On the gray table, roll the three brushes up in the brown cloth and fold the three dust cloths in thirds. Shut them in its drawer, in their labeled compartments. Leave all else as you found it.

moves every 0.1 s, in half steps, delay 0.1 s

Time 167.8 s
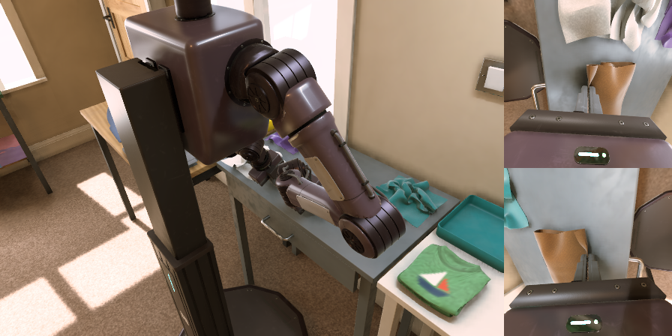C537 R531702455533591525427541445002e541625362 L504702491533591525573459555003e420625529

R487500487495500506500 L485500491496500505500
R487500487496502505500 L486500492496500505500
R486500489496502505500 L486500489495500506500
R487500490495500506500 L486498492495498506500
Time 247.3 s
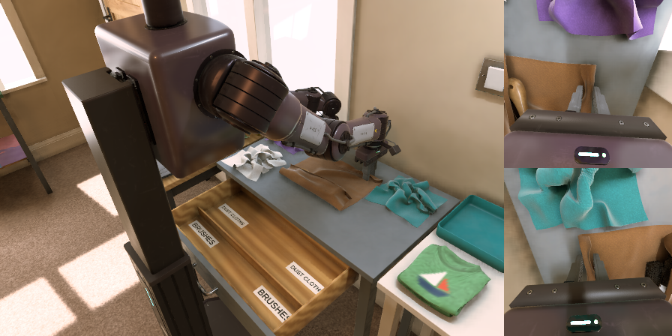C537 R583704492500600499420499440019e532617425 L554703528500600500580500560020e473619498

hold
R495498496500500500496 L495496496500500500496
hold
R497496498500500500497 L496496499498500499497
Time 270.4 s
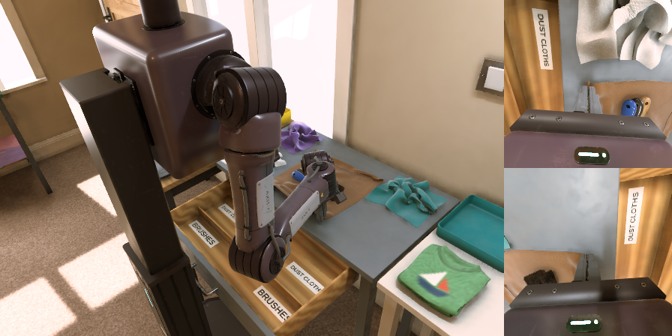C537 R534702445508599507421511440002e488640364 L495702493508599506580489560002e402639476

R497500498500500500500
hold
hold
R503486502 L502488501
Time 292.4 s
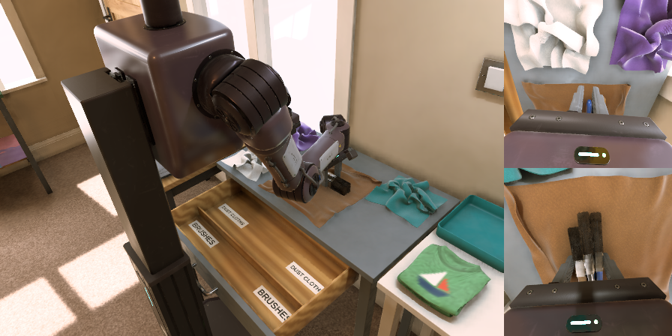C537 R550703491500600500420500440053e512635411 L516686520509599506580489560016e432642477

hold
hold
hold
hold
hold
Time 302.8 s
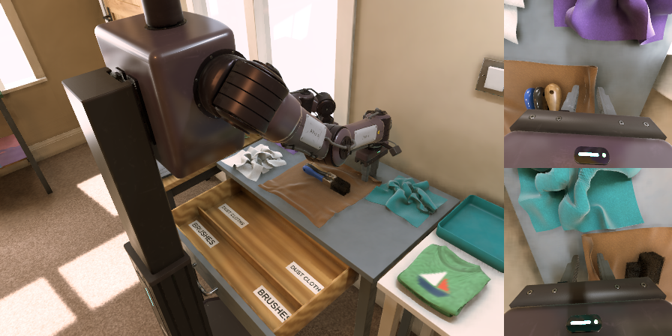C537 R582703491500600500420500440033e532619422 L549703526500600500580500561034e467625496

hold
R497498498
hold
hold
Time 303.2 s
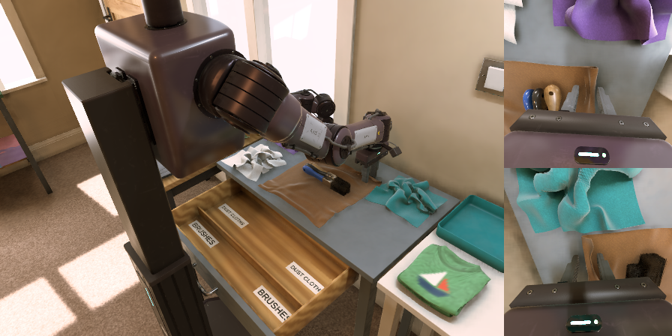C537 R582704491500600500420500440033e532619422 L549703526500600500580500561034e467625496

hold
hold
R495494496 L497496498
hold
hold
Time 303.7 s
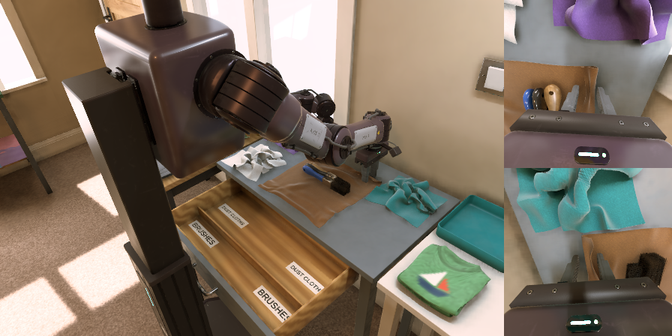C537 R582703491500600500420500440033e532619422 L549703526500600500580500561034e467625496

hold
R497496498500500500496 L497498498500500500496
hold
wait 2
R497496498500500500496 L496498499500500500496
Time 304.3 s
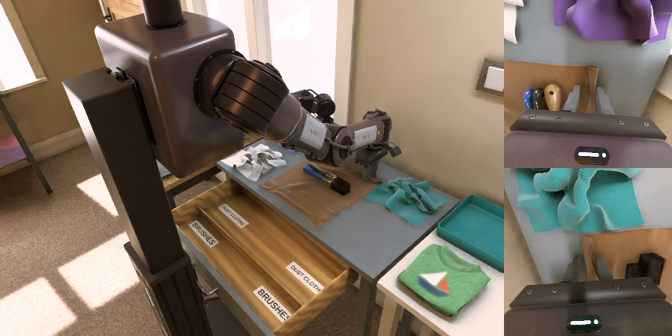C537 R582703491500600500420500440029e532619422 L549703526500600500580500561030e467625496

hold
R497498498501500498496 L497496500500500500496
R495498496 L498496499
R496496495500500500496 L497498498500500500496
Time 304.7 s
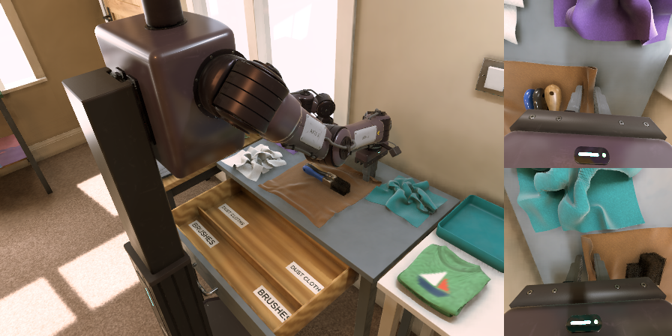C537 R582703491500600501420501440021e532619422 L549703526500600500580500561022e467625496

hold
R497498498500500500496 L497498498500500500496
hold
R497496498500500500496 L498496499500500500496
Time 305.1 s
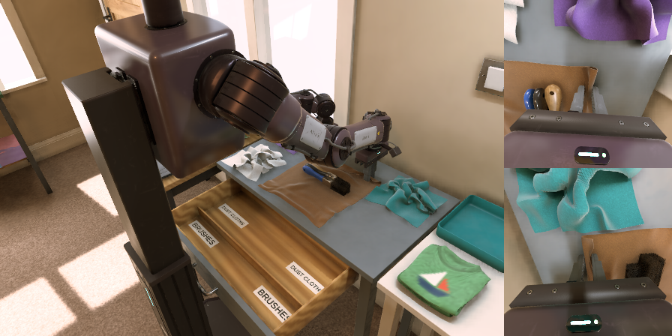C537 R582703491500600500420500440013e531619422 L549703526500600500580500561014e467625496

hold
R497496498500500500497 L497498498500500500497
hold
R497498498500500500497
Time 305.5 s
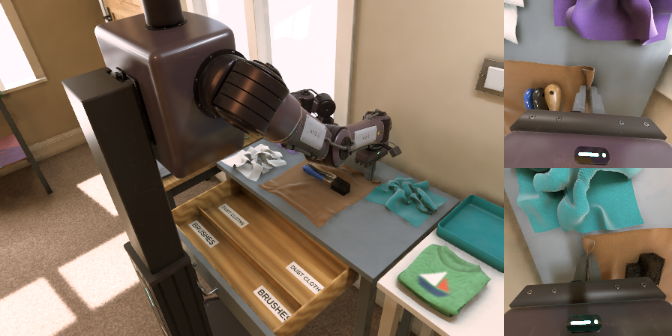C537 R582703491500600500420500440003e532619422 L549703526500600499580501561008e467625496

hold
R497496498 L497498500500500500497
R497496498500500500505
hold
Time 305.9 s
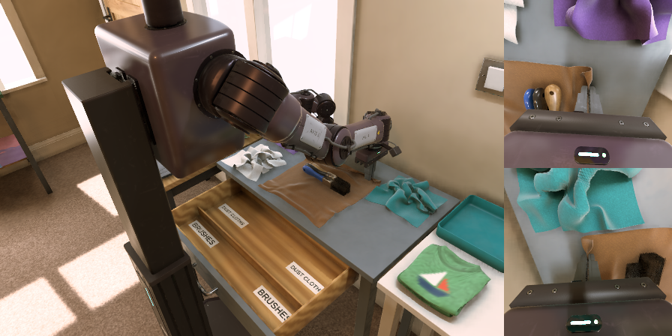C537 R582703491500600500420500440002e532619422 L549703526500600499580501561003e467625496

L497498498
L497498498501500498497
hold
hold
L497498498500500500505
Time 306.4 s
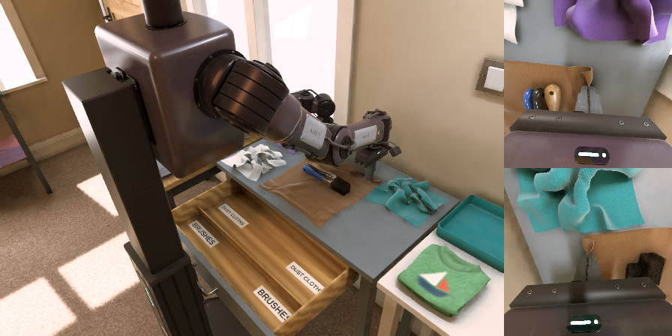C537 R582703491500600500420500440002e532619422 L549703526500600500580500561003e466625496

hold
hold
hold
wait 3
R496490495501500498500 L496490499501502498500
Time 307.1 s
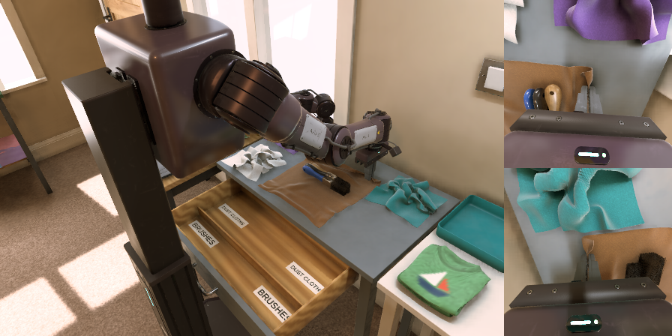C537 R582703491500600500420500440002e532619422 L549703526500600500580500561003e466626496

R493482492502500497500 L496482499502502497500
R492478491504500495500 L494478498502500497500
R494480491504498495500 L492478497502500497500
R493482490504500495500 L491482498504500495500
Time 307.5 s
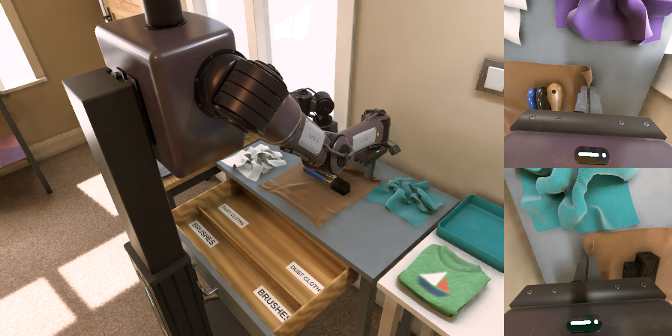C537 R582700490502600502420503440002e529623419 L549700526502600501580498560003e464628495

R490482490504500495500 L491486498504500495500
R488482489504500495500 L490486497505500496500
R490482487504500495500 L488486496505500496500
R490484487502500494500 L488486496504500495500
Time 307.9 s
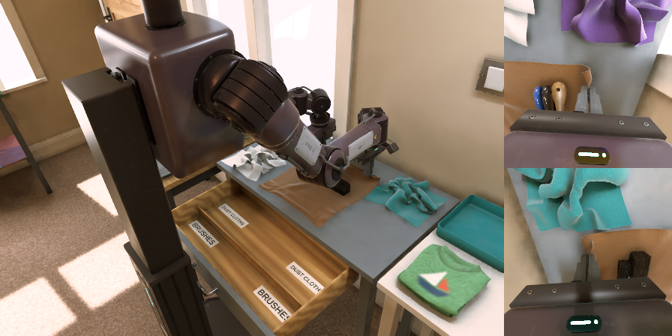C537 R580697488506600505421508439002e526628414 L547697526505600504580493560003e460631494

R490484487502500494500 L490486497505500494500
R490484487504500495500 L490486497505500494500
R490484487505502494500 L490486497504500495500
R490486487503502492500 L487488497505498496500
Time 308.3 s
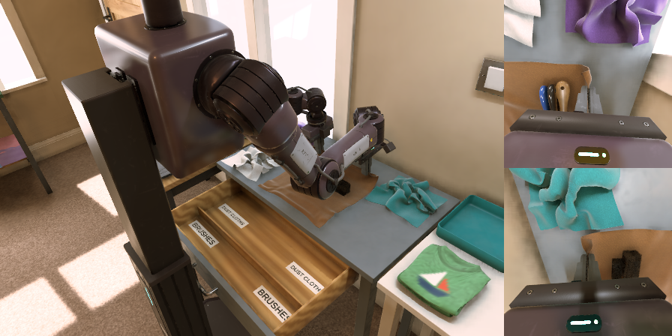C537 R578693486509599508421512439002e522632409 L546694524510599507580488559003e455634492

R489490484503500492500 L485492496506498495500
R488492483505500494500 L486492495505500494500
R487492485505500494500 L484492495505500494500
R488492486503500492500 L484492495506500495500
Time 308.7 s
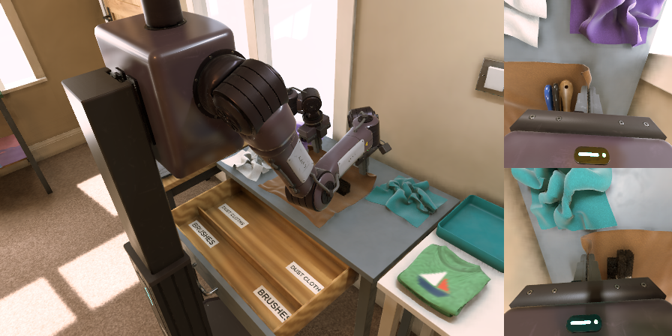C537 R575691484514598512422519440002e519635403 L544692523514598510579483559003e450636491

R489492484503502492500 L484494495506498495500
R488492483503502492500 L485494496505498494500
R488492486502500494500 L487494497505500494500
R494494488501500496500 L488496499
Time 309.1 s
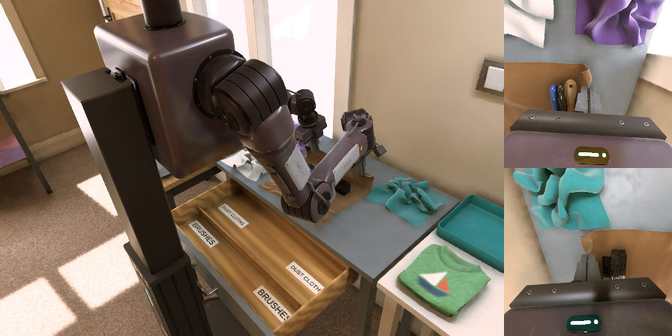C537 R572689482519597515423525441002e516638397 L541691521519597514578476558003e443638490

hold
hold
hold
hold
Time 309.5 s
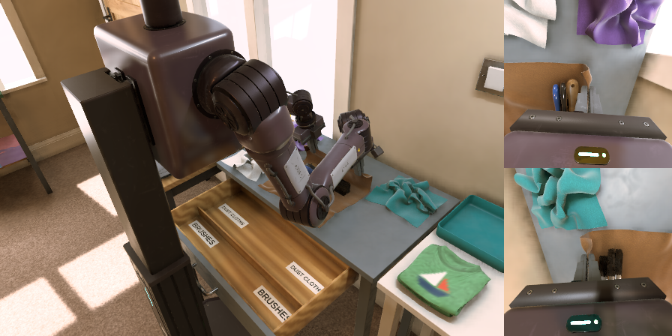C537 R571689481521597516423526441002e515638395 L540690521521597515578475558003e442639490

R499500492502502494500 L492500501505498496500
R493500487504502491500 L487500497509498492500
R489500484506502489500 L484500495510498490500e466504509
R490500487507502490500 L484500495509498492500
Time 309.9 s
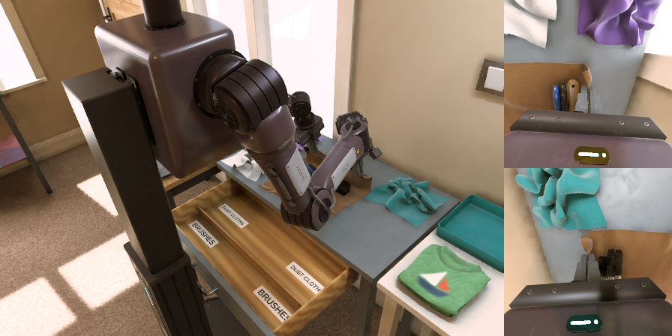C537 R570689480524595518424530442002e515639391 L540690520524596517576470557003e438639491

R491502488508500489500 L485502496509498492500
R491502488507500488500 L487502497510498490500
R493500487506502489500 L487500497510498490500
R490502487506502489500 L485500496509498492500
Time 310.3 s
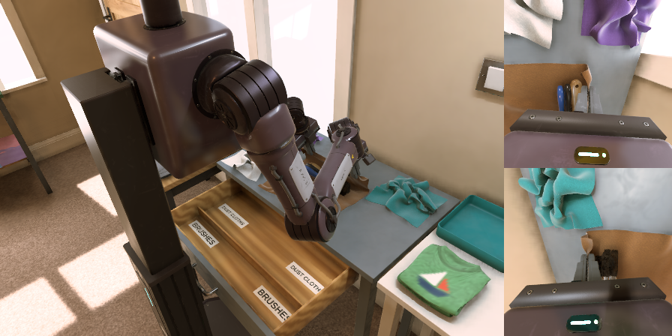C537 R567689478531592524427539444002e517638382 L537690518531592524574461556003e430640494

R490504487506502489500 L485502496509500492500
R490504487507500490500e515490467 L486504495509500492500
R490506487507500490500e516490469 L488504496507500490500
R490506487506502489500 L488502496507498490500
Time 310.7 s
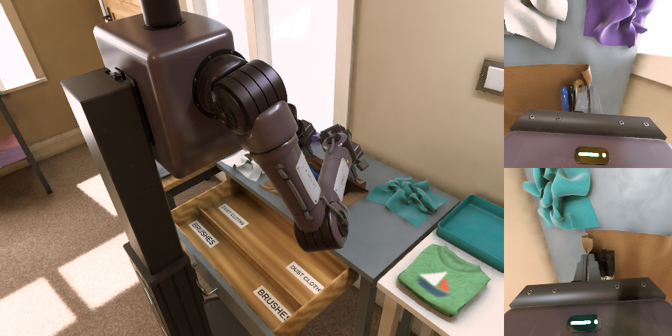C537 R565689476537588529429547447002e521636374 L535691517537588529571453553003e424638499

R491504488506502489500 L486504495507498490500
R490506487506500489500 L488502496509500492500
R488506489507500490500 L488502496509500492500
R491506488507500490500 L488502496507500490500
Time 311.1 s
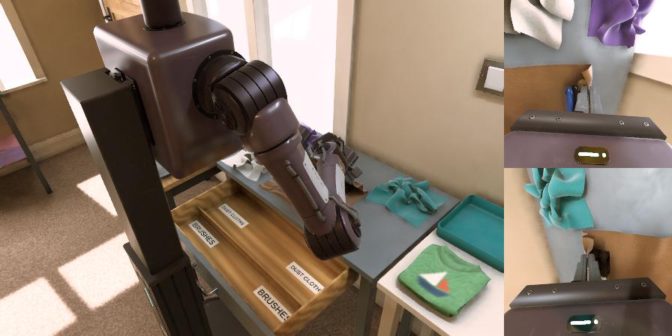C537 R561691474544583533433555450002e527632366 L533692515543583534567445550003e419636506

R494504491
R499500494
L498500503
hold
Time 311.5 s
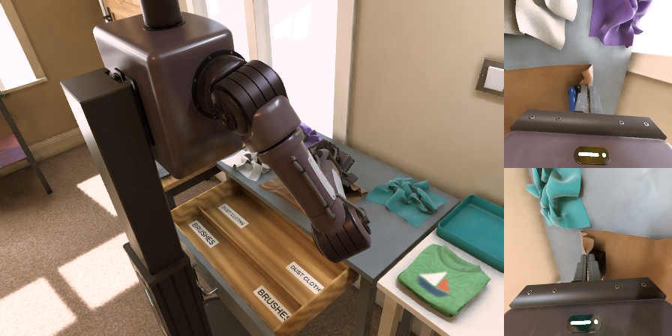C537 R560691473546581536435559451002e528630364 L531692514546581535565442549003e417635507

hold
R498502493500502497500 L493500500504498498500
R494504491501502496500 L488502496
R493504490 L488502496502498497500
R493502490501500496500 L491502496502500497500
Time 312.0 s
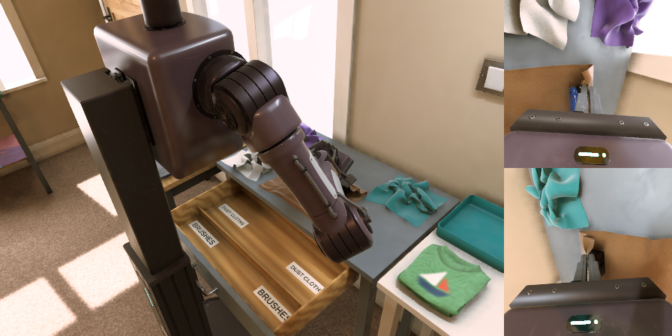C537 R559692472547580536436559452002e529630364 L530692513547580537564441548003e417634508

R493502490 L491502496502500497500
R494504491501502496500 L490500497502498497500
R493504492502502494500 L488502496504498495500
R496506492 L491504496505500496500
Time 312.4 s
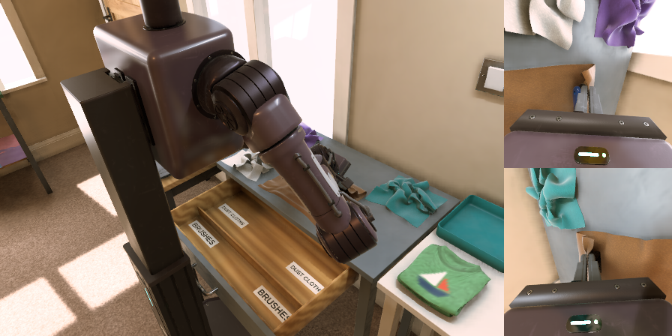C537 R557693471550579537437562453002e531628363 L528693511549579538562438548003e415633510

R494506491502500497500 L492504497505500496500
R494506491504500495500 L492504497
L494502498501500498500
hold
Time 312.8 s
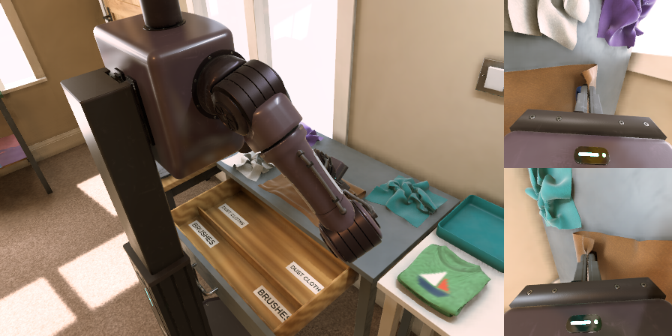C537 R555694469551577538439564454002e532627362 L527694510551577539561436546003e415632511

L496500502
hold
R501500498498500499514 L496500502501498498515
L499500502501498498513
L499498502502500501500
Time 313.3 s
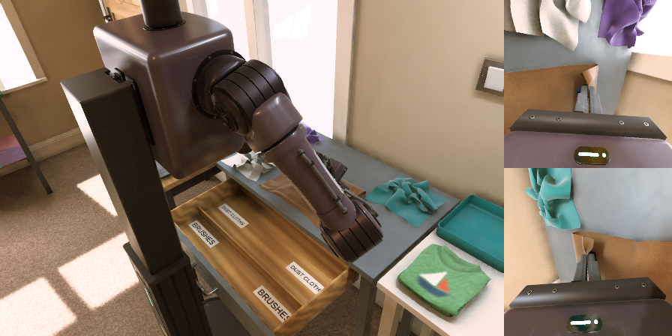C537 R555694469551577538439564453002e532627362 L527694510551576539560435546003e415632511

hold
hold
L498500499
hold
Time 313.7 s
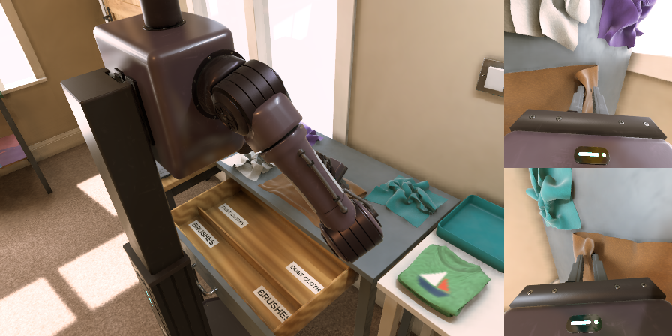C537 R556694469552577538439564453016e532627362 L527694511551576540561435546016e415632511

hold
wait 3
R500500503 L500500500
hold
hold
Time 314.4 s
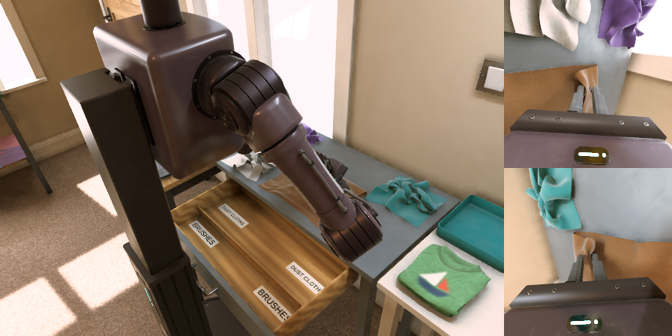C537 R556694470552577538439564453016e532627363 L527695511551576540561435546016e415632511

hold
R492492494 L493492492
R484486488 L487486487
R481486488502500501500 L484484488498500499500
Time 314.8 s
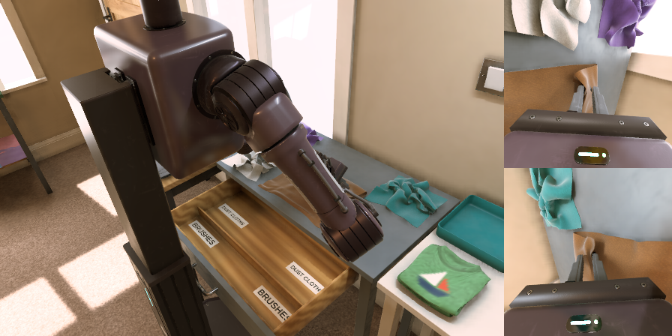C537 R555693469552577538439564454016e533627362 L526693510551576540561435546016e414632512

R481486488 L484484488
R483484489 L485484486
R484486491 L487486487
R489490494 L492492494500502500500
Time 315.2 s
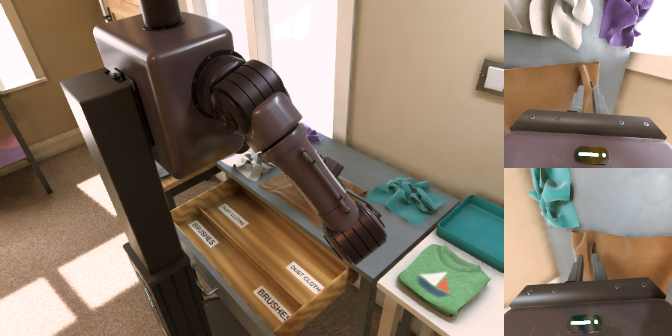C537 R551690466551577538439564454016e533625360 L523690507551576539561435547016e412631513

hold
hold
L498498499
R497498498500500503519 L496498495499500502520
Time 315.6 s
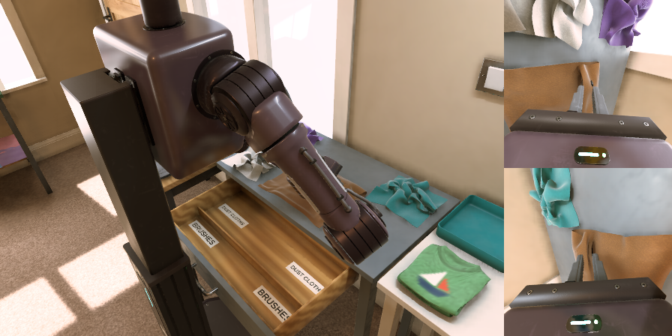C537 R551690466551577538439564454016e533625359 L523690507552576539561436546016e412631513

R486498492494500511500 L487498487493500510500
R473500487487500517500 L477498477487500517500
R469498484484500521500 L469498474483500522500
R468498483483500522500 L467498475483500522500
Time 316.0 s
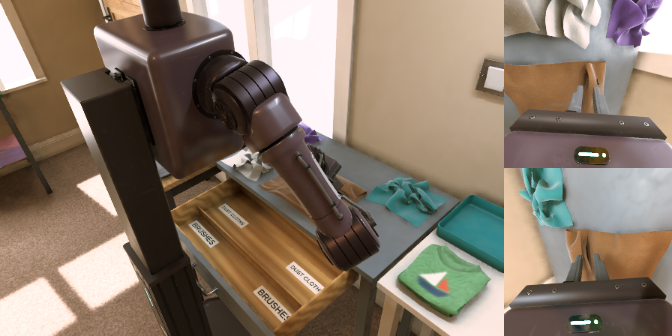C537 R547690464544583533433555450028e529627358 L520690504544583533567445550026e410632511

R470498480483500522500 L468498476483498522500
R470498480483500522500 L469498474483498522500
R472498481483500522500 L469498474483500525500
R469500481482500524500 L468500473483500525500
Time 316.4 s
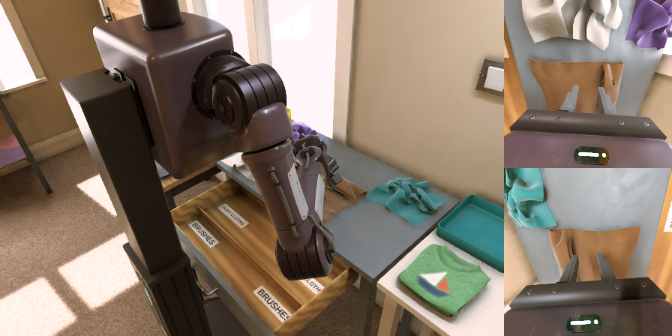C537 R541689460528593522425536444035e511636359 L513689498529593521574464557036e407638496

R464506475479500524500 L463506469482500524500
R459512468479500524500 L458514466481500525500
R455516466481500525500 L457516464479500527500
R457516467481500525500 L460514464481500525500
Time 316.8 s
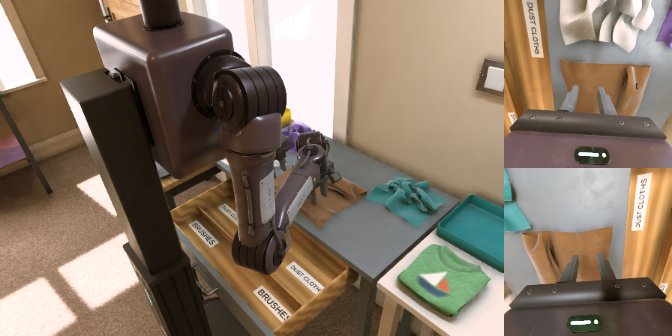C537 R533691455510599508421513440035e489641369 L504691492510599507579488560036e409641478

R473508479488500516500 L475508476488500516500
hold
R498498499
hold
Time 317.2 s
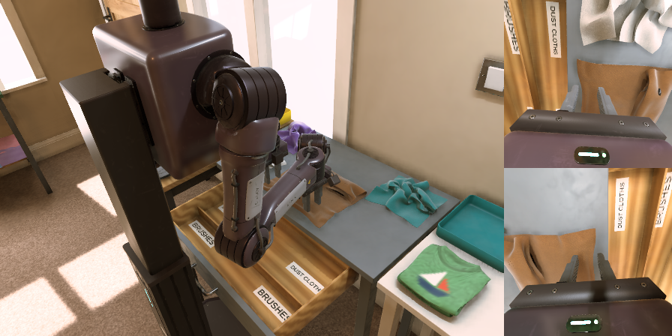C537 R528693451500600501420501440035e481641375 L500693488500600500580500560036e411642470

R498500499500500500496 L496500499500500500496
R502506491 L488506503
R507514485 L480514507
R507518480498500499506 L477518507502500501506
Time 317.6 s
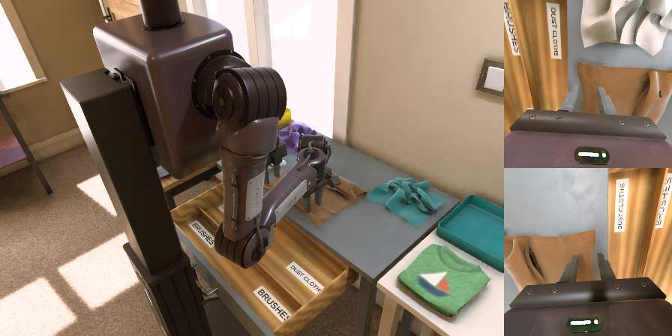C537 R529695449500600501420500440035e480641374 L498695489500600500580500561036e410641469

R507518480 L477518507
R509518479 L477518510
R507518480 L478518509
R504516488 L486518505
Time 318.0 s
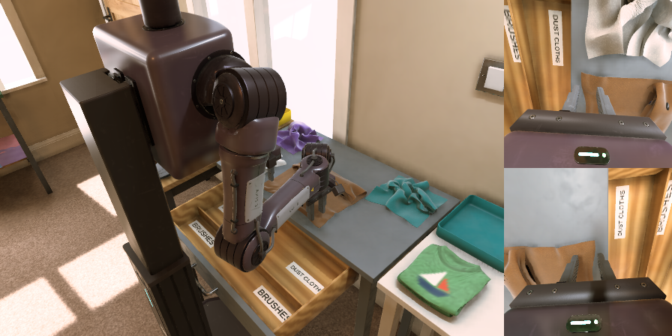C537 R531699445500600500420500440035e481641372 L493699491500600500580500561032e406640469

R501516496 L494516501
R500516500 L498516499
R499514502 L500514500
R498508499 L498508499
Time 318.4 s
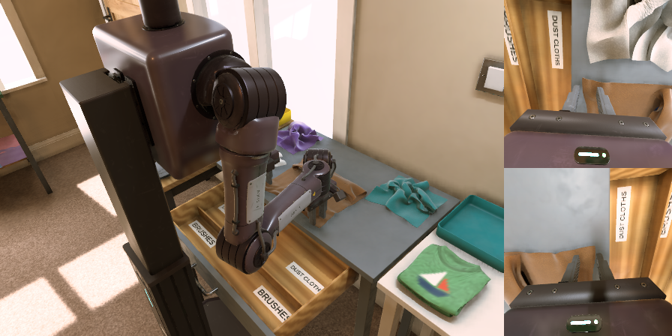C537 R531703445500600500420500440031e482641371 L493703491499600500580500561032e406640470

L498502499
hold
hold
hold
R498502499 L500500500
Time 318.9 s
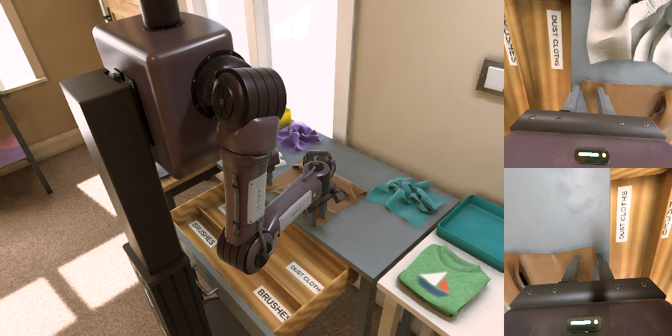C537 R531703445500600500420500440031e482641371 L493703491499600500580500561032e406640470

R498506499 L500504500
R498508499 L498504499
R498506499 L498504499
R498510499 L498506499
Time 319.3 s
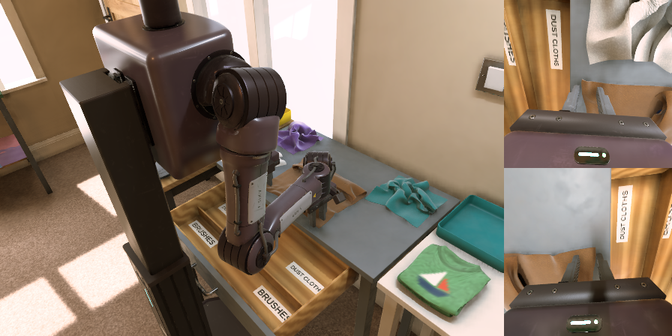C537 R531704445500600500420500440031e483641370 L493704491500600500580500561032e406640470

L498506499
R498508499499500502500
hold
hold
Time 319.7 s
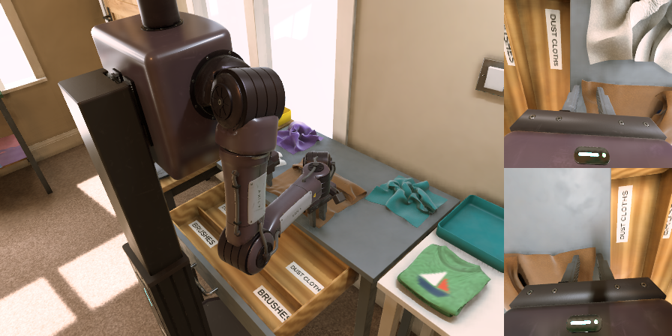C537 R531704445500600500420500440031e483641371 L493704491500600501580499561032e406640470

hold
R498506499500500500497 L498506499500500500497
hold
L498504499
R498506499500500503508 L498504499499500502496
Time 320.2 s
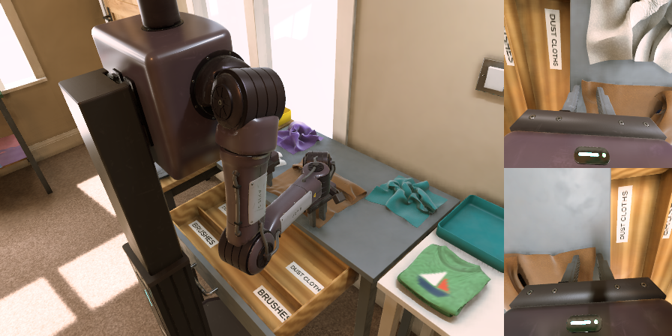C537 R531704445501600500420500440031e483641370 L493704491501600501579499561032e405640470

L498504499499500502508
R498504499500500500500 L497504498499500502497
hold
R498506499500498500497
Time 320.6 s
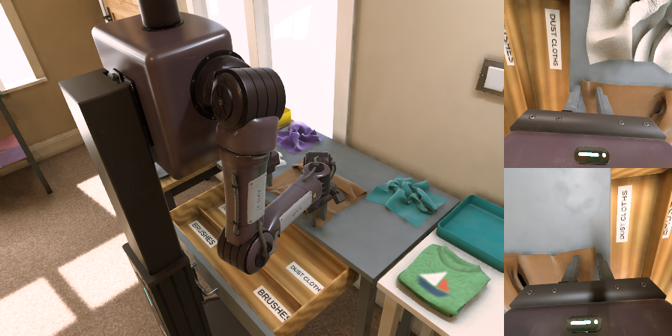C537 R531704445500600500420500440029e483641371 L493704491500600501579499561029e405640470

L498504499499502502508
L497504498499502502497
R498504499499500502497 L497504498
hold
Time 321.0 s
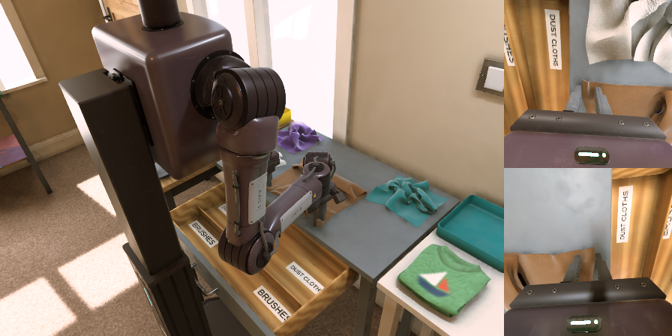C537 R531704445501600500421500439024e483641371 L493704491500600501580500560025e406640470

R498506499500500500497 L497504498500500500496
L497504498500500500497
R497504498500500500497 L497504498499500502497
hold
